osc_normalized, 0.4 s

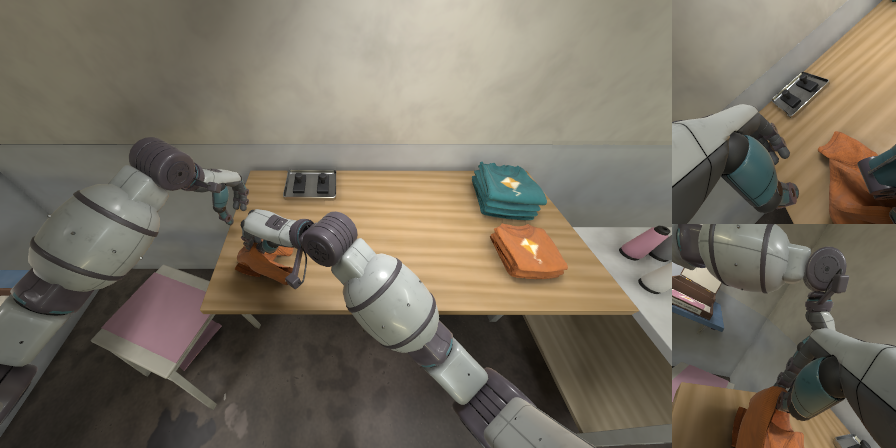R 593 204 148, 25 44 -86, 44 74 51, 0, tips 20 47 154, 31 66 156, 7 63 153. L 710 287 147, -5 1 -100, -96 26 5, 40, tips 22 -28 153, 30 -88 154, 6 -89 155. Base. Head 0 48. Camera 189 0 672, 67 0 -74, 0 -100 0

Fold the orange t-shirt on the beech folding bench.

[-0.044, 0.008, 0.014, -0.017, 0.002, -0.039, 1.00, 0.000, 0.000, 0.000, 0.000, 0.000, 0.000, 0.000, 0.000, 0.000, 0.000, 0.000, 0.000, 0.000, 0.000, 0.000, 0.33, 0.000, 0.000, 0.000, 0.000, 0.000, 0.000, 0.000, 0.000, 0.000, 0.000, 0.000, 0.000, 0.000, 0.000]
